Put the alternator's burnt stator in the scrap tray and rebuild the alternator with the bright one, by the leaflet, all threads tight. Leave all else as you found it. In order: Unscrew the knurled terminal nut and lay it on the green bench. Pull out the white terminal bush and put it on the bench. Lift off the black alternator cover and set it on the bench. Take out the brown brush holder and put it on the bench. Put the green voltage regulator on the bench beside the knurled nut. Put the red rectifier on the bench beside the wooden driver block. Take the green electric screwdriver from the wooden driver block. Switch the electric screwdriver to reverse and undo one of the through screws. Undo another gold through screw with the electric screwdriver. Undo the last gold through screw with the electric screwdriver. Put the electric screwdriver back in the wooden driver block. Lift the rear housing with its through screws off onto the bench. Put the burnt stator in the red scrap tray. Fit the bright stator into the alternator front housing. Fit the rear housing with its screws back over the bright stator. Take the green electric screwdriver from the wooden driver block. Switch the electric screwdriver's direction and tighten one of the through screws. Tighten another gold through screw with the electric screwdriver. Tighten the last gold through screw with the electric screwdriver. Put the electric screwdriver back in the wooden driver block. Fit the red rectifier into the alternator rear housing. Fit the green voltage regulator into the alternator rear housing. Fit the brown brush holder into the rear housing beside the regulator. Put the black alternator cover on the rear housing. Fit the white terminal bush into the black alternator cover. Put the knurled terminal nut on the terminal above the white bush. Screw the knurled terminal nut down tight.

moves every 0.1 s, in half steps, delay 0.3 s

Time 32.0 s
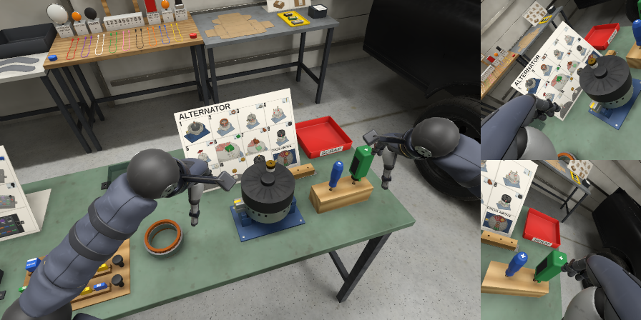C545 R585636372500600500516500599096t515488623i521606624m504606625r487607622l472604602e640622303 L472623342500600500485500401096t515512623i521394624m504394625r487393622l472396602e413620281

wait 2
Ri501500500r500489501l500498501
Ri502500500m501500500r500458494l502476507
Ri502500500m502500500r502437467l506446496
Rm502500500r503449447l507439468
Rr502477457l505461455
Rl501489465
Rr500500496l500500486
Rr500500498l501500497
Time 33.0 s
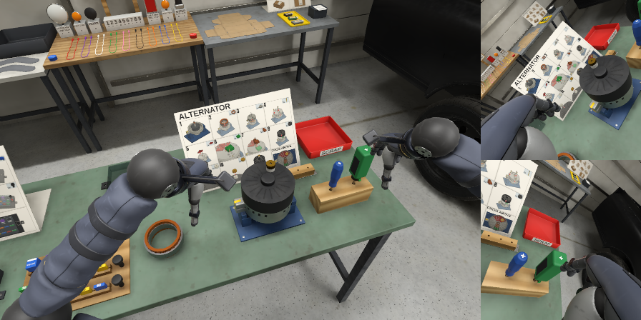C545 R585636372500600500516500599096t515488623i523606624m506606625r490540580l478541586e640622303 L472623342500600500485500401096t515512623i521394624m504394625r487393622l472396602e413620281

R500496500r500500498l501500498 L500496500
R500490500r500500498e500490500 L500490500e500490500
R500478500r500500498e500478500 L500478500e500478500
R499468498r500500498l500500498e502468499 L499468498e499468498
R501460498e500462500 L501460498e500462500
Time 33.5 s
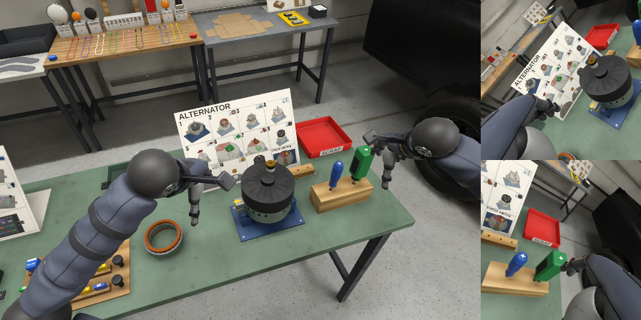C545 R585635372500600500516500599096t515488623i523606624m506606625r490539569l479538562e640621303 L472622342500600500485500401096t515512623i521394624m504394625r487393622l472396602e413619281

R502452499l500501499e498456501 L502452499e503456503
R500454500r500501499e498456501 L500452500e503458503
R500458500e498460501 L500460500e501462502
R500460500e500462500 L500462500e500462500
R500464500e500462500 L500462500e499462498
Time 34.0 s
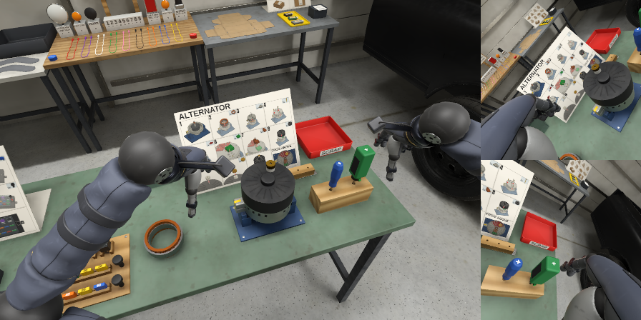C545 R585625372500600500516500599096t515488623i523606624m506606625r490539567l479539560e640610303 L472611342500600500484500401096t515512623i521394624m504394625r487393622l472396602e413608282

R500466500e500464500 L500464500e499464498
R500464500e500466500 L500466500e500466500
R500462500e500464500 L500464500e500466500
R500464500e500464500 L500464500e500466500
R500468500e500466500 L500466500e500466500
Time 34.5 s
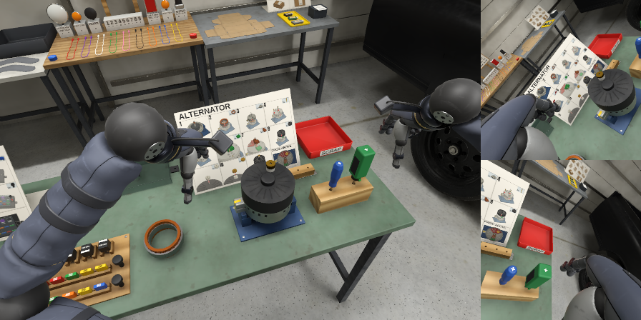C545 R585615372500600500516500599096t515488623i523606624m506606625r490540566l479539560e640600303 L472601342500600500484500401096t515512623i521394624m504394625r487393622l472396602e413598282

R500466500e500468500 L499466498e500466500
R502464499e500466500 L500466500e500466500
R499466498e502466499 L500468500e500466500
R499464498e502464499 L500464500e500464500
R500464500e500464500 L499464498e500462500
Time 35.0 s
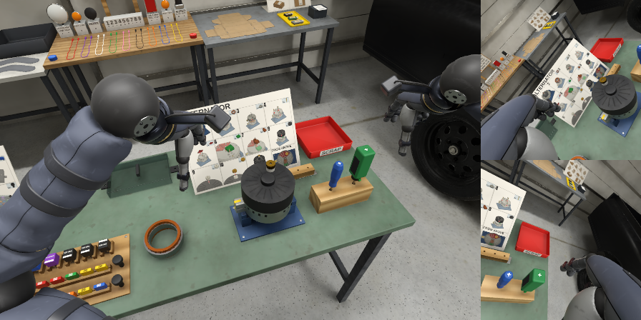C545 R585605372500600500516500599096t515488623i523606624m506606625r490540566l479539560e639590303 L472591342500600500485500401096t515512623i521394624m504394625r487393622l472396602e413589282

R500462500e500462500 L502462499e500462500
R500462500e500462500 L502462499e500462500
R500464500e500462500 L500462500e500462500
R500464500e502464499 L500462500e499462498
R502462499e500464500 L500462500e500462500
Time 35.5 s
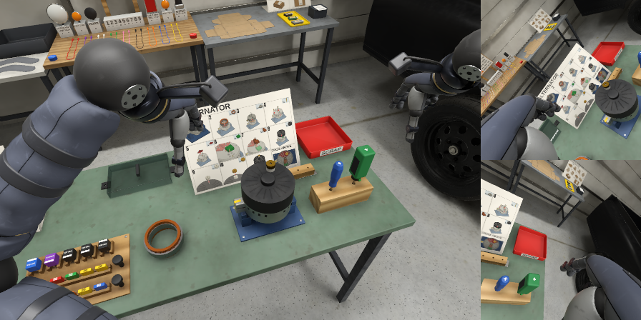C545 R585595372500600500516500599096t515488623i523606624m506606625r490540566l479539560e640580303 L472582342500600500485500401096t515512623i521394624m504394625r487393622l472396602e413579282

R502460499e500462500 L499462498e500464500
R500464500e500464500 L499464498e500464500
R500472500e502468499 L500472500e497466497
R499482498e504476499 L500482500e497474497
R500492500 L500492500
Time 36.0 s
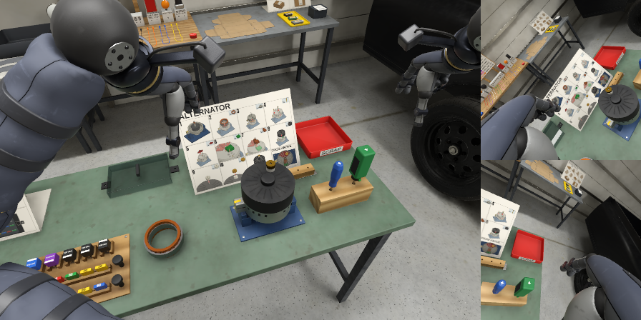C545 R585585372500600500516500599096t515488623i523606624m506606625r490540566l479539560e640570303 L472571342500600500485500401096t515512623i521394624m504394625r487393622l472396602e413568282

hold
hold
hold
hold
Rt500503501i500494501m500497500 L495510504500506500500
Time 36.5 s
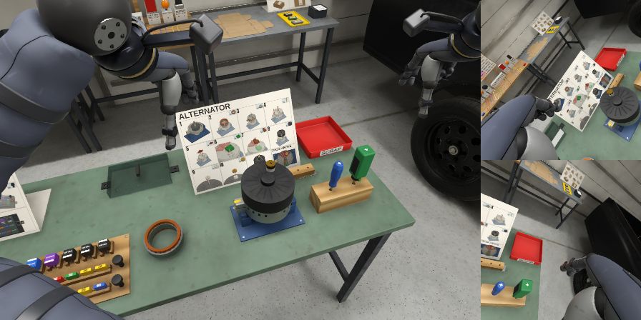C545 R585582372500600500516500599096t515488623i523606624m506606625r490540566l479539560e640567303 L472568342500600500485500401096t515512623i521394624m504394625r487393622l472396602e413565281

Rt500511501i500485501m500488500 L487526512500512500500
Rt500512501i501486501m500488500 L475546522500518500500
Rt500512500i501489500m500488500 L465560531500524500500
Rt500511500i500489500m500488500 L462572534500528500500
Rt500513500i500489500m500488500 L464580533502528499500
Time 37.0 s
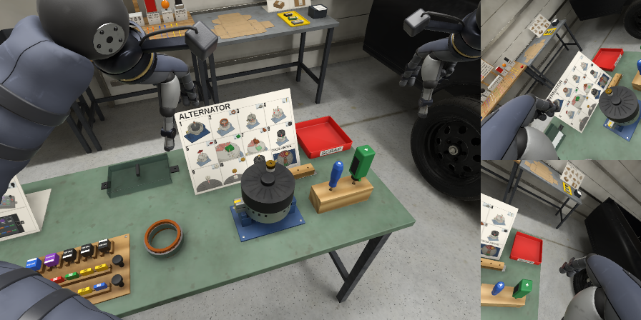C545 R585581372500600500516500599086t515495625i523594626m506599625r490540566l479539560e640567303 L470572344500600500478500402096t515512623i521394624m504394625r487393622l472396602e411569279

Rt500514500i500489500m500488500 L470586527502524499500
Rt500511500i500495500m500489500 L476588519502518499500
Rt500503500i500495500m500495500 L485592513500512500500
Rt500502500m500496500 L492594507500506500500
Rt500502499i500497499m500498499 L497588503
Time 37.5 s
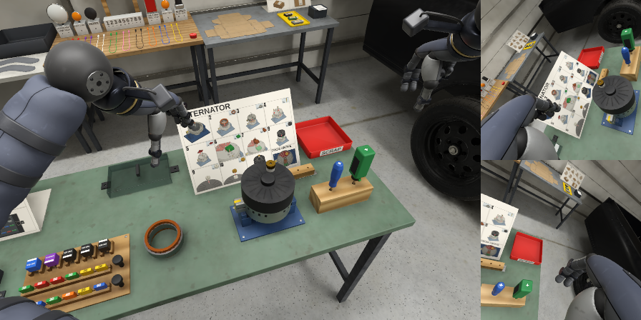C545 R585581372500600500516500599050t515514624i524578626m506580625r490540566l479539560e640567303 L461594352500600500456500410096t515512623i521394624m504394625r487393622l472396602e408578271

Rt501519496i499491498m500490497r500500498l500500498 L500578500
Rt500504500i500498500m500498500r500500499l500500499 L501558498
Rt501514498i499493499m500493499r500500498l500500498 L501538498
Rt499491502i500505501m500505502r500500501l500500501 L500518500
L500504500
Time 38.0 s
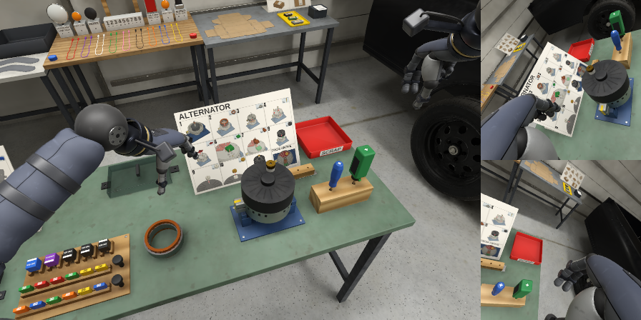C545 R585581372500600500516500599029t516526623i523570624m506570624r490540565l479539559e640567303 L460617354500600500452500412096t515512623i521394624m504394625r487393622l472396602e407581265

Ri501506501
Rt500496500
hold
hold
B502500497
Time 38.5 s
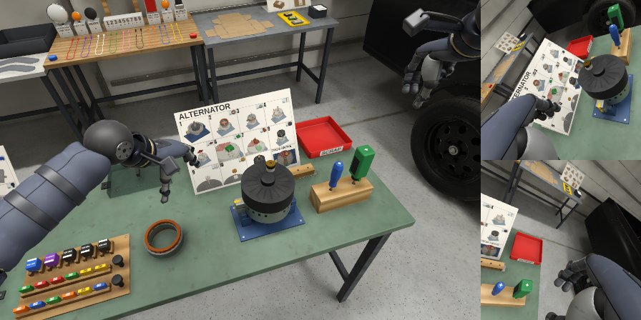C545 R585581372500600500516500599040t515519624i524574625m506574626r490540566l478539560e640567303 L459621354500600500452500412096t515512623i521394624m504394625r487393622l472396602e406581265

B510500490
B521500478
R506504507 L507502508 B531499467
L508504514498502501500 B540498456
B549498448
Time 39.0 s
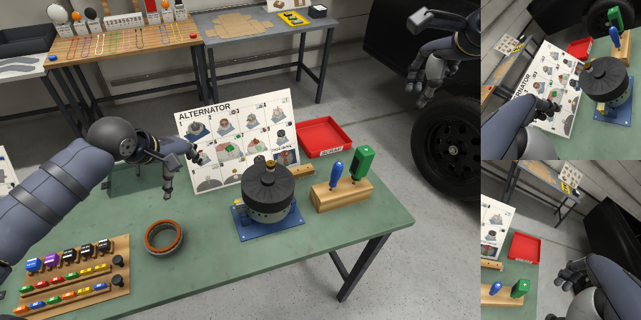C545 R589580373500600501518499598040t515519624i524574625m506574626r490540566l478539560e643567305 L463620359500600501450501414096t515512623i521394624m504394625r487393622l472396602e408581273

B556497442
R504500501 L504500501 B561497436
B564496433
B565496431
B565496431
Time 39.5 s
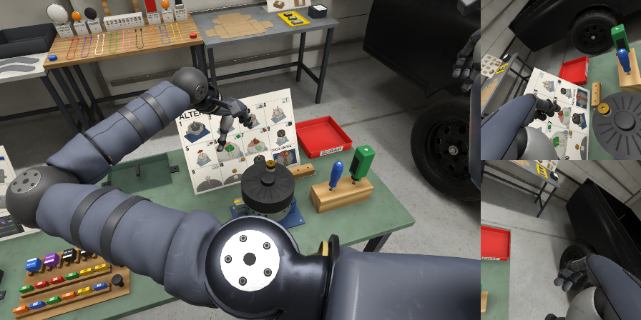C545 R626581388500600500538500592040t515519624i524574625m506574626r490540566l478539560e664567308 L500620400500600500432500426096t515512623i521394624m504394625r487393622l472396602e428581326

B563496434
B559496438
B553497445
B545498454
B537498462
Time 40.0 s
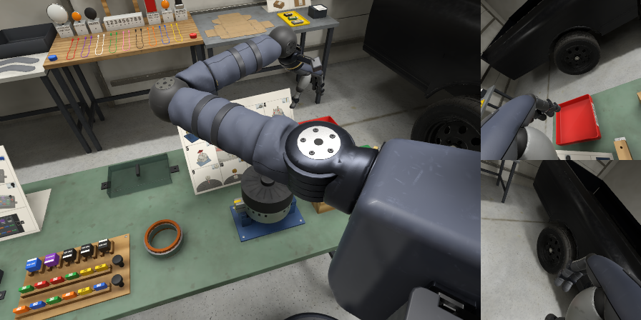C545 R676582395500600500561500580040t515519624i524574625m506574626r490540566l478539560e691567307 L557621438500600499416500446096t515512623i521394624m504394625r487393622l472396602e468581385

L492496494 B527499471
B517499484
R491496496 L490496495
B500499503
B497499511
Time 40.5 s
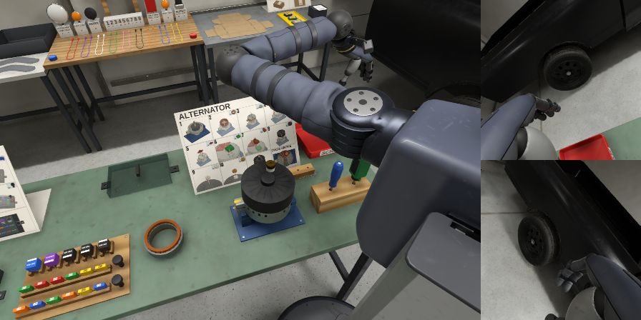C545 R701582393499600500570500571040t515519624i524574625m506574626r490540566l478539560e705567305 L589621452499600500409499458096t515512623i521394624m504394625r487393622l472396602e493581411

B497499518
B496499526
R503502503 L503502503 B495499533
L499502502 B495499540
R494498500 B494499546
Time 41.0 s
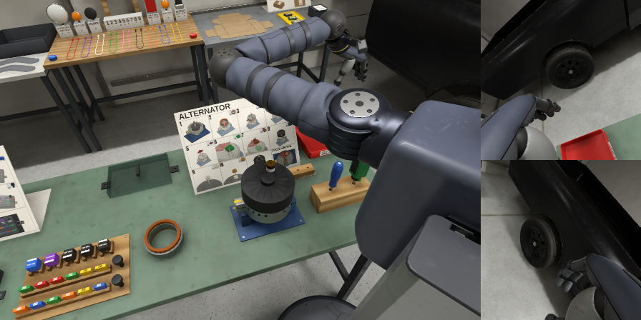C545 R694581398500600500566500575040t515519624i524574625m506574626r490540566l478539560e704567311 L579620450500600500412500453096t515512623i521394624m504394625r487393622l472396602e486581405

B493499553
B492499559
R500500500 L498498499 B491499563
L499498498500498500500 B491499568
B491499572
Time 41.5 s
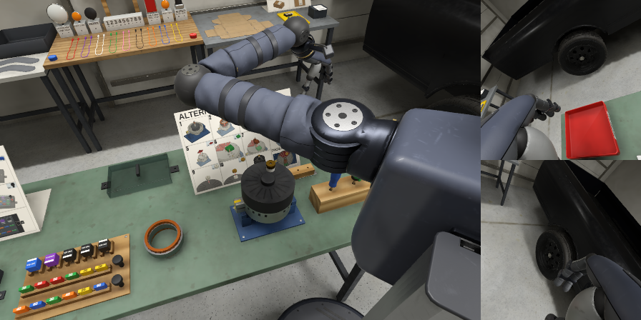C545 R671581416500600500551500586040t515519624i524574625m506574626r490540566l478539560e697567332 L548621445500600500422500437096t515512623i521394624m504394625r487393622l472396602e466581383

L499500498 B490498576
R498498499 B490498578
B490498579
B489498580
R502500499 B489498582
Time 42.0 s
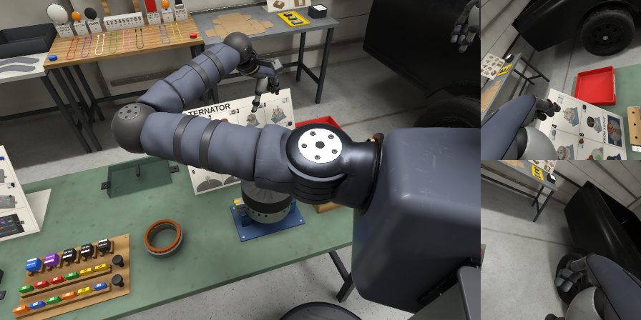C545 R636582432500600500528500596040t515519624i524574625m506574626r490540566l478539560e684567354 L509621429500600500441500419096t515512623i521394624m504394625r487393622l472396602e447581352

L501498498 B490498581
B490498581
B490498580
B490498578
B491498574
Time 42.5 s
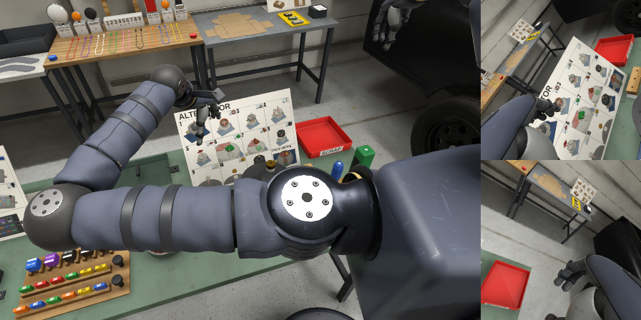C545 R583581438500600500494500600040t515519624i524574625m506574626r490540566l478539560e652567383 L465621392500600500472500404096t515512623i521394624m504394625r487393622l472396602e433581294

B491498571
B492498567
B492498563
R502500501 B493498557
B494498552
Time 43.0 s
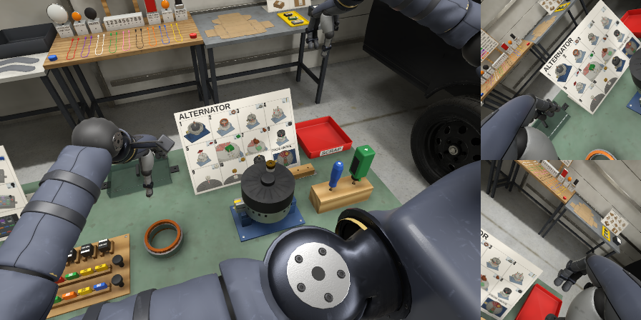C545 R541581429500600500466500594040t515519624i524574625m506574626r490540566l478539560e622567395 L440620352500600500500500400096t515512623i521394624m504394625r487393622l472396602e436581249

R504500501 L502500501 B495498546
B496498541
B497498533
L501500504 B497498527
B498498519
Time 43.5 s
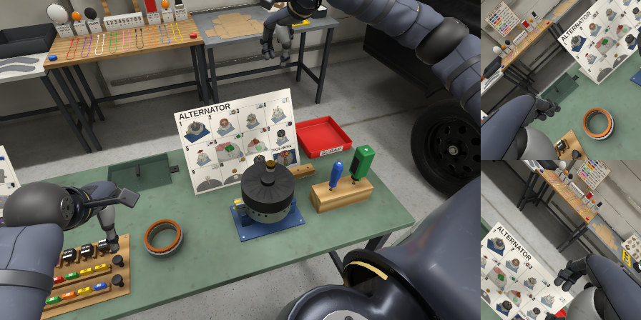C545 R515581417500600500449500586040t515519624i524574625m506574626r490540566l478539560e601567399 L430621323500600500519500402096t515512623i521394624m504394625r487393622l472396602e446581221

R502500501 B499498511
L503498503
R503500503
hold
hold
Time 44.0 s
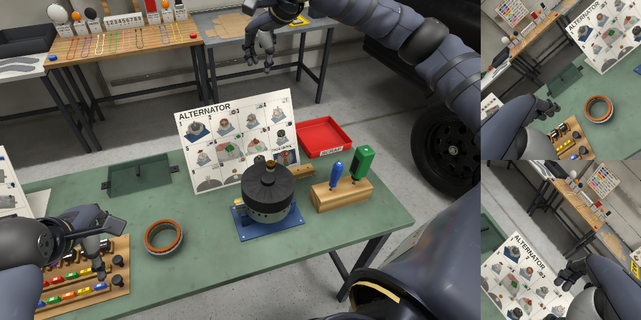C545 R508581412500600500444500583040t515519624i524574625m506574626r490540566l478539560e595567400 L428621314500600500525500403096t515512623i521394624m504394625r487393622l472396602e450581213

hold
L499500498
hold
hold
B500500500
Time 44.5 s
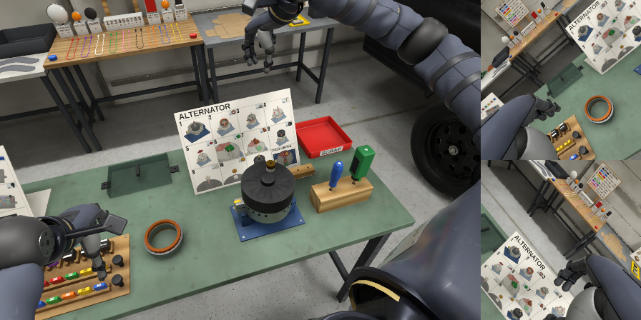C545 R508581412500600500444500583040t515519624i524574625m506574626r490540566l478539560e595567400 L428620314500600500525500403096t515512623i521394624m504394625r487393622l472396602e450581213

hold
R498504494496500501500
R495508489491500505500
R493512483485500506500
R491516477482500509500e505508503
R488520472476502511500e505508503
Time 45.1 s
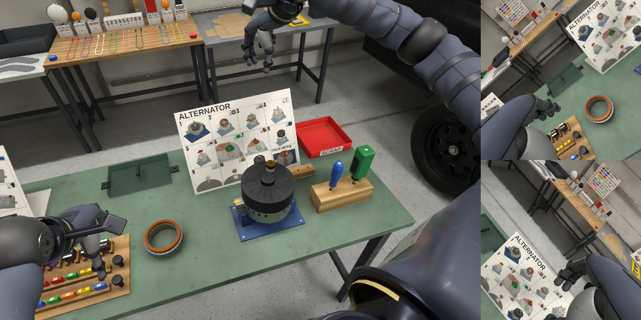C545 R507582412499600498444501583040t515519624i524574625m506574626r490540566l478539560e595568400 L428620314500600500525500403096t515512623i521394624m504394625r487393622l472396602e450581213

R488520464470502513500e507518504
R485520456463504515500e507520504
R484520453456504515500e507522504
R484518446452506514500e507526504
R487512441446508516500e512528505
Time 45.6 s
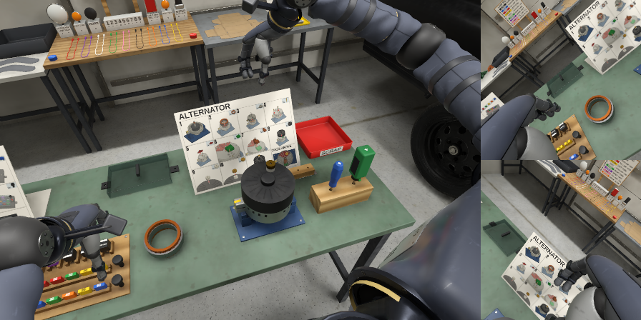C545 R504587403489596476444514582040t515519624i524574625m506574626r490540566l478539560e596572401 L428620314500600500525500403096t515512623i521394624m504394625r487393622l472396602e450581213

R488506437440510515500e514530504
R491500434435514513500e516534504
R493490433427516508500e516536504
R494478437421516506500e515538502
R498468442416516504500e519544501
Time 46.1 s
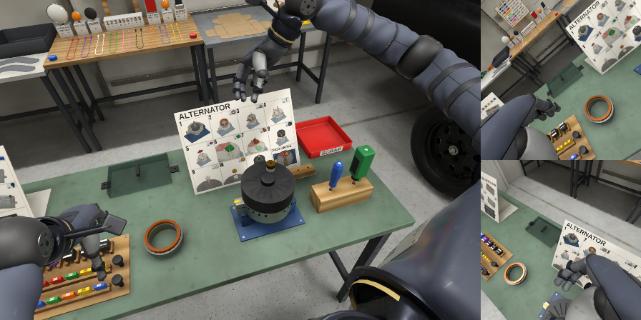C545 R499589385473571435446546571040t515519624i524574625m506574626r490540566l478539560e599580402 L428621314500600500525500403096t515512623i521394624m504394625r487393622l472396602e450581213

R501458452410518499500e521540500
R504452463405520494500e518542499
R505442474399518490500e522542498
R503436489394518485500e522542496
R500434506388518478500e522536496
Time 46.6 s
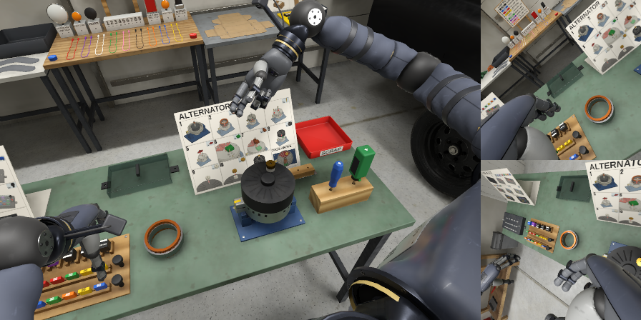C545 R497579369457505410454585527040t515519624i524574625m506575626r490540566l478539560e604590402 L428621314500600500525500403096t515512623i521394624m504394625r487393622l472396602e450581213

R492434523381516470500e517532495
R481442537377514463500e509526495
R470454546376514459500e505518496
R458474550377512454500e499508498
R451494547382512453500e494500500
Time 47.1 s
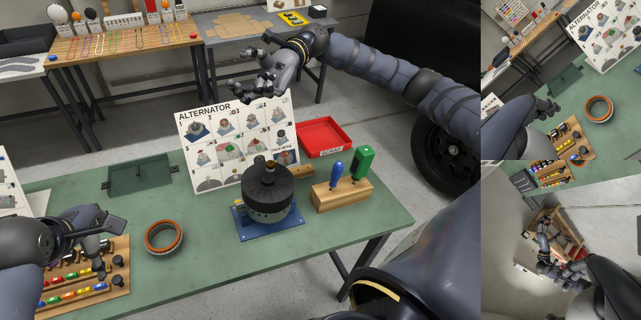C545 R496558371436438454470575442040t515519624i524574625m506575626r490540566l478539560e609599401 L428620314500600500525500403096t515512623i521394624m504394625r487393622l472396602e450581213

R447512540391512454500e488492501
R448528536395512455500
R453544530398512457500
R459556524402516457500
R468566520404518457500e486480502
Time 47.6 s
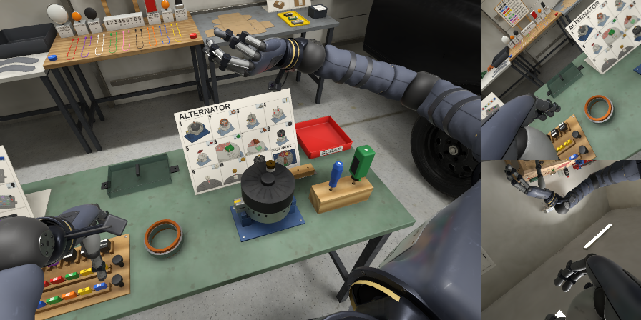C545 R482556387411463526475492404040t515519624i524574625m506575626r490540566l478539560e607597401 L428621314500600500525500403096t515512623i521394624m504394625r487393622l472396602e450581213

R477574515405522459500e486478502
R486582510410528462500e482476501
R495586506415532464500e486476502
R505588503419534465500e484474501
R515588502426538467500e485478500
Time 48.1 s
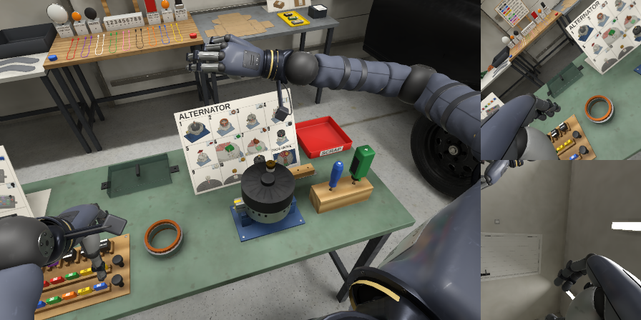C545 R473577393417535543446433449040t515519624i524574625m506575626r490540566l478539560e602593402 L428620314500600500525500403096t515512623i521394624m504394625r487393622l472396602e450581213

R527586500432544467500e485476500
R535582498439546470500e490478501
R541576499446548472500e487478499
R548570499452550472500e485480498
R551562498461550474500e489482499
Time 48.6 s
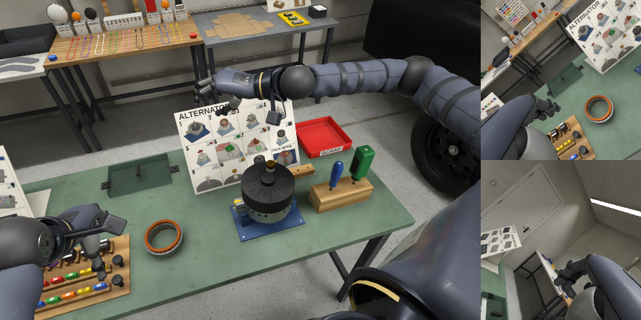C545 R478603393448582525421443523040t515519624i524574625m506575626r490540566l478539560e599587402 L428621314500600500525500403096t515512623i521394624m504394625r487393622l472396602e450582213

R553556497468548476500e489480499
R556550498475546478500e487482498
R556542498479544479500e489486499
R554532499484542482500e489486499
R550526500489538482500e491486498 Le500498500
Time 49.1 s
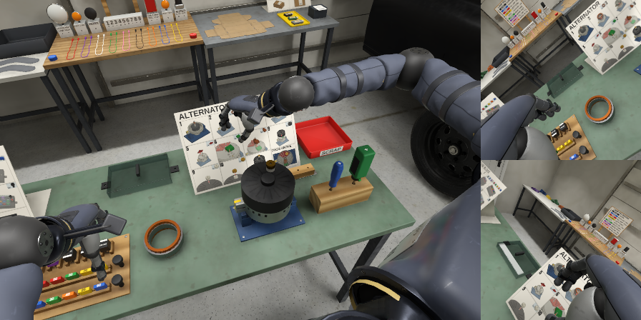C545 R493621392476597506435479573040t515519624i524574625m506575626r490540566l478539560e596583402 L428621314500600500525500403096t515512623i521394624m504394625r487393622l472396602e450581213

R546520501493534483500e489486497
R542516500496530485500e489490497
R537512500499526488500e496490499
R531510499499520490500e493492498
R525506499500516492500e493494498
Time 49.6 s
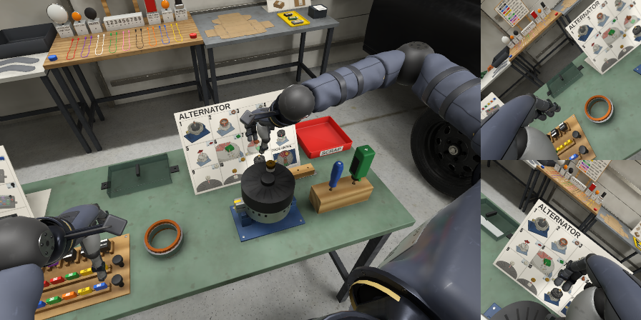C545 R508629392493600500465497594040t515519624i524574625m506575626r490540566l478539560e594579401 L428621314500600500525500403096t515512623i521394624m504394625r487393622l472396602e450581213

R517502501501512496500
R511502501499506498500
R504500501499502498500
hold
R500500500
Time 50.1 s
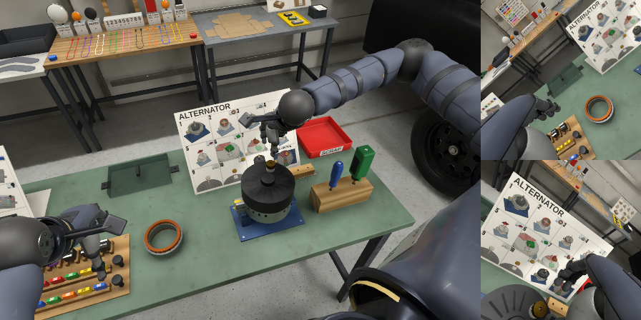C545 R515631392499600500480500598040t515519624i524574625m506575626r490540566l478539560e594578401 L428620314500600500525500403096t515512623i521394624m504394625r487393622l472396602e450581213

hold
hold
R502510499500502500500
R502522499
R501534502500502500500
R501542502500504500500
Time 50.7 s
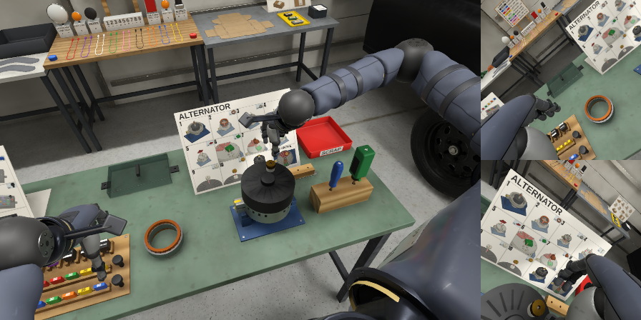C545 R515632392500600500481500598040t515519624i524574625m506575626r490540566l478539560e594579401 L428620314500600500525500403096t515512623i521394624m504394625r487393622l472396602e450581213

R500542500
R500538500500502500500
R500532500e498512499
R500528500e500508500
R500524500
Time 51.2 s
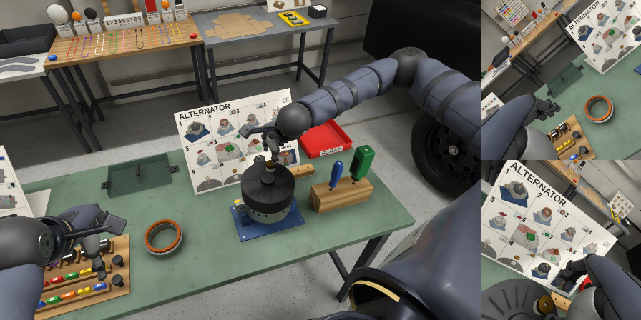C545 R515642392500600500484500599040t515519624i524574625m506575626r490540566l478539560e593585401 L428620314500600500525500403096t515512623i521394624m504394625r487393622l472396602e450581213

R500522500
R500514500
hold
hold
hold
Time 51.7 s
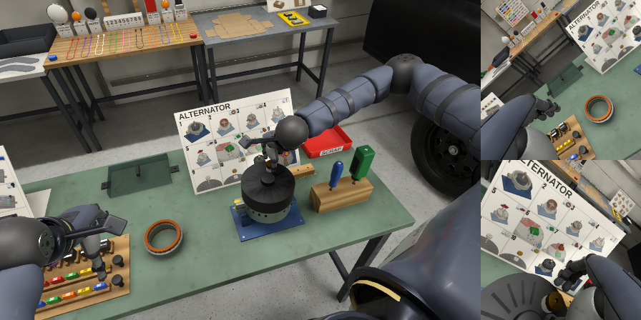C545 R515649392500600500484500599040t515519624i524574625m506575626r490540566l478539560e592587400 L428620314500600500525500403096t515512623i521394624m504394625r487393622l472396602e450581213

hold
Rt500505500i500495500m500494500
hold
Rt500505500i500494500m500494500
Rt500504500i500494500m500494500
Rt500503500i500494500m500494500
Rt500503500i500494500m500494500
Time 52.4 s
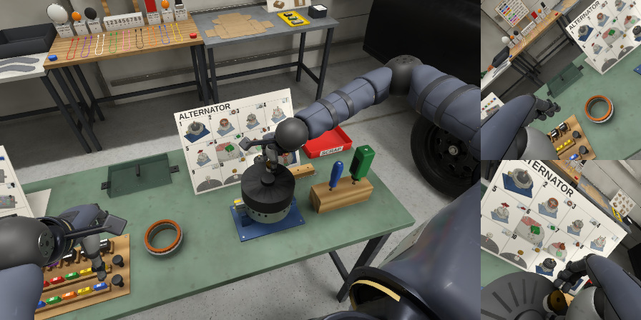C545 R515649392500600500484500599031t515523624i524570626m506569626r490540566l478539560e592587400 L428620314500600500525500403096t515512623i521394624m504394625r487393622l472396602e450581213

Rt500499500i500494500m500494500
Ri500494500m500499499
Rt500508499i499496499m500496498r500500499
Rt502520495i498493497m500492496r500500497l501500498
Rt502526492i498490496m500489495
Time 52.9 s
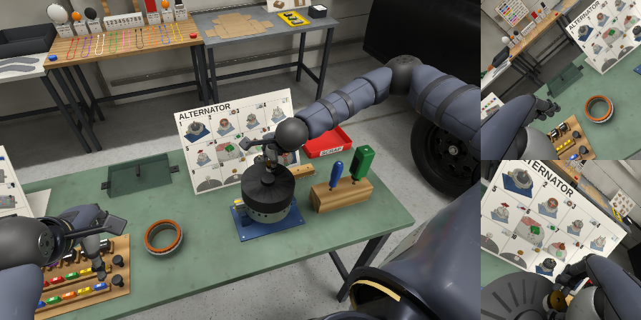C545 R515649392500600500484500599022t515525624i524562626m506562626r490540566l478539560e592587400 L428620314500600500525500403096t515512623i521394624m504394625r487393622l472396602e450581213

Rt502520494i498491497m500491496r500500497l501500497
Rt501520494i498489496m499489496r500500497
Rr500500497l501500498
Rr500500497l501500498
hold
